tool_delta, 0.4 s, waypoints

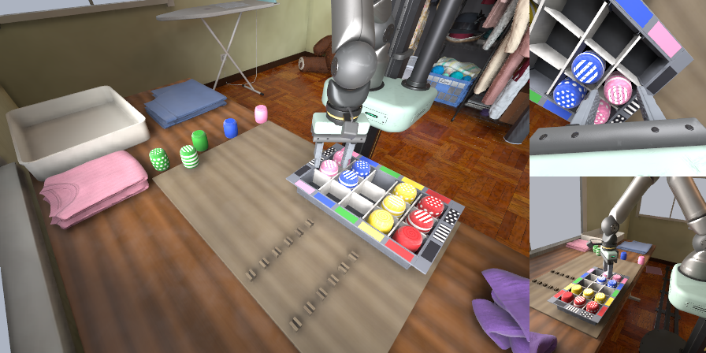R 157 372 445, 0 100 0, -100 0 3, 55. Camera 450, -1 69 73, 100 1 0

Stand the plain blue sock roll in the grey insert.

R459551462500500500500
